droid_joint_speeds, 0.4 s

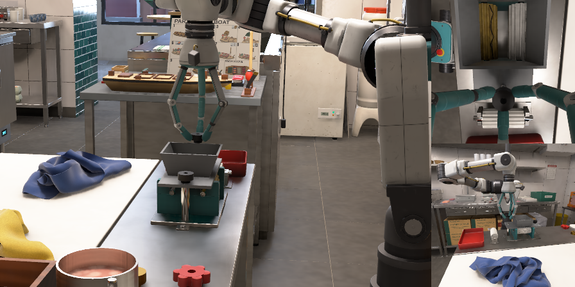R joints 110 32 -87 107 -77 96 -81, 445 -31 984, 0 0 -100, 92 -39 0, 24, tips 0 -18 198, 16 10 199, -16 9 199. Torso joints 267. Base. Camera 83 1391 1309, 22 -95 -23, -97 -23 2

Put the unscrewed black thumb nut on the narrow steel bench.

[0.22, -0.06, 0.00, -0.22, 0.20, 0.11, 1.09, 0.95, 0.000, 0.000, 0.000, 0.000, 0.000, 0.000, 0.000, 0.000, 0.000, -0.001, 0.000, 0.000, 0.000]
